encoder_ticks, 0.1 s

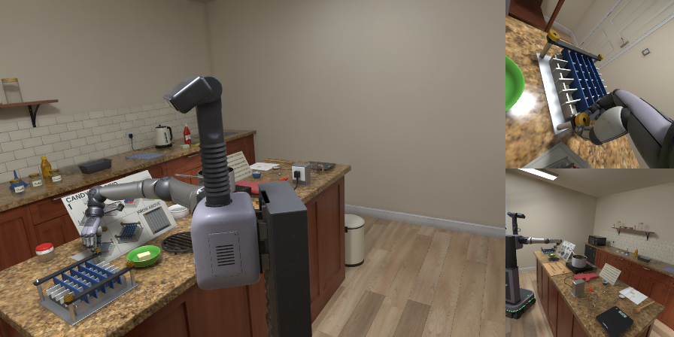R joints 93 59 80 48 -47 -87 -94, 523 -379 94, 0 0 -100, 19 98 0, 9, tips 13 23 104, 13 53 105, 5 37 61, -8 34 54. Torso joints 825. Base. Camera 26 824 657, -8 -96 -26, -99 10 -8
3107,2725,2953,2592,1519,1061,979,9,13,23,104,13,53,105,5,37,61,-8,34,54,825,0,0,2048

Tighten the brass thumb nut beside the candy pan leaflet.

3108,2725,2953,2593,1518,1061,979,0,15,40,99,16,37,99,5,37,58,-8,34,52,825,0,0,2048
